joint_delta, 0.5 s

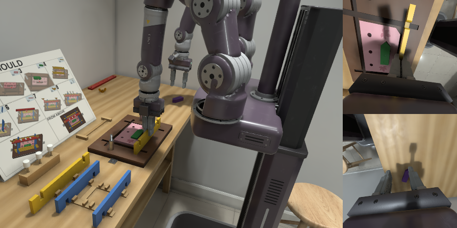R joints 20 3 37 122 0 18 70, 301 -274 117, 0 0 -100, 100 1 0, 46. L joints -23 21 34 121 10 6 104, 293 84 50, -4 0 -100, -100 0 4, 8. Torso joints 687. Base. Camera 5 811 494, 25 -87 -43, -94 -32 9

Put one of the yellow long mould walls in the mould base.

L492512490522485459524492 B500500500
